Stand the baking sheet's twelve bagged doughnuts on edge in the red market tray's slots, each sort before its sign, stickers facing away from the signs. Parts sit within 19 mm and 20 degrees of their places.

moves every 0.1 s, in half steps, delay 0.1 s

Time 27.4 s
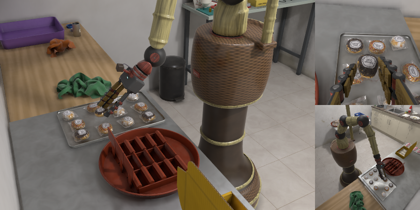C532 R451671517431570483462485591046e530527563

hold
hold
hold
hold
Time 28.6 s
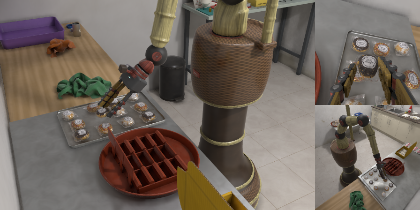C532 R455669512433571478441467574046e532525562

R564482423559414522500
R571480407560412523500
R570482399559412526500
R567484393557410528500
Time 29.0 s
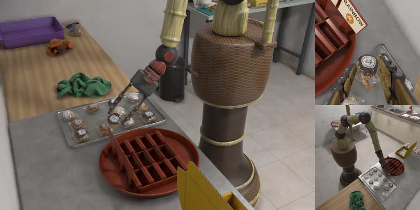C532 R467666496437571470423439516046e537523557

R560486391556410531500
R555488388554410533500
R550490385555408535500
R545494387553408538500
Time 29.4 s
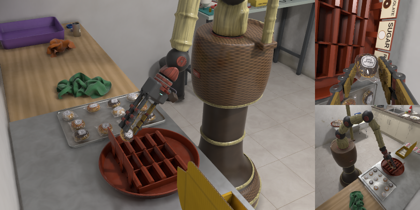C532 R480664473443572460452431445046e544523548

R537494389549410539500
R530498401546410540500
R521496416544412540500
R513500439537422538500
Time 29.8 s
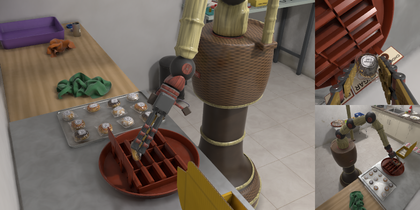C532 R488665448452573451526459413046e548528539

R508500459529436532500
R503502479518458522500
R500502492507478513500
R500500500501492504500
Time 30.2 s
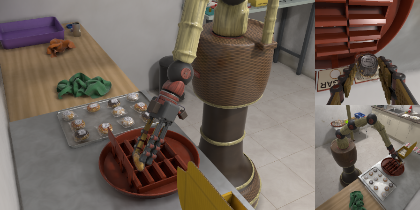C532 R489666441457573447559479422046e547531537

R501498504500498500500
hold
hold
hold
hold
